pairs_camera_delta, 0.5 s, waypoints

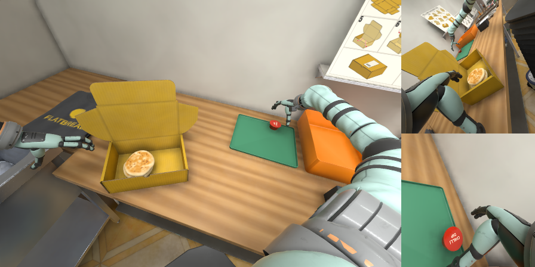R 378 -81 765, -7 69 72, -20 -72 67, 81, tips 12 -22 97, 18 100 98, 4 101 99. L -383 73 457, 1 67 75, -89 35 -30, 81, tips 13 31 89, 18 -110 90, 4 -110 91. Base. Head -32 40. Camera 1372, 7 -69 -72

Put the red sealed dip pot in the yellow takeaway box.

R: position x=-6 y=+26 z=+29 rotation rx=+0.2 ry=-0.4 rz=-0.1 thumb thumb_x=+0 thumb_y=+13 thumb_z=+6 index index_x=+0 index_y=-16 index_z=+8 middle middle_x=+0 middle_y=-17 middle_z=+7 | L: position x=+0 y=+0 z=+0 rotation rx=+0.1 ry=+0.0 rz=+0.2 thumb thumb_x=+0 thumb_y=+0 thumb_z=+0 index index_x=+0 index_y=+0 index_z=+0 middle middle_x=+0 middle_y=+0 middle_z=+0 | base forward=+0 left=+0 turn_left=+0.0
